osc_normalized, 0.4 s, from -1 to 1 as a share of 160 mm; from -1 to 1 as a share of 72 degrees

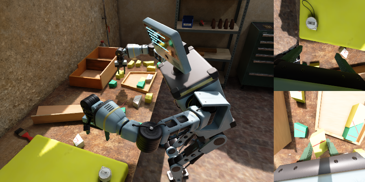R 436 -674 164, -1 1 -100, -100 8 1, 45. L 604 205 284, 0 1 -100, 87 -50 0, 110. Base. Camera 461 891 1007, -9 -82 -56, -99 13 -3

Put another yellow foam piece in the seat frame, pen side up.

[0.000, 0.000, 0.000, 0.000, 0.000, 0.000, 0.21, 0.000, 0.000, 0.000, 0.000, 0.000, 0.000, -1.00, 0.267, -0.233, -0.179]
